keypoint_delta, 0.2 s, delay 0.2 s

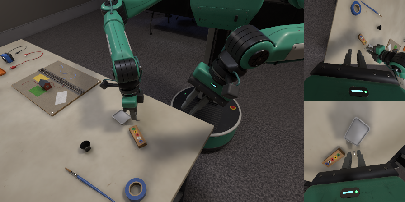R -102 520 463, -1 100 -1, 1 1 100, 18. L 85 367 344, -51 86 0, -78 -47 41, 18. Camera 557, -4 70 72, 100 6 0

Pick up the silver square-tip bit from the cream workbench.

R501506500500500501500500501 L493508497491493497490496497
